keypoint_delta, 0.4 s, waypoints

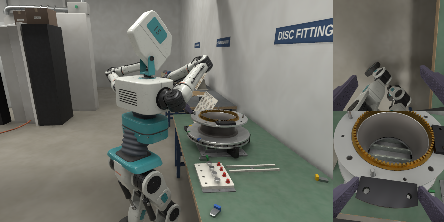R 153 395 1395, 61 79 3, 4 0 -100, 120. L -137 365 1558, 0 100 0, 98 0 19, 128. Base. Camera 665, 0 28 96, 100 1 0

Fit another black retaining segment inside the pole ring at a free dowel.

R517498500500500480499500519 L500500500 B500500500
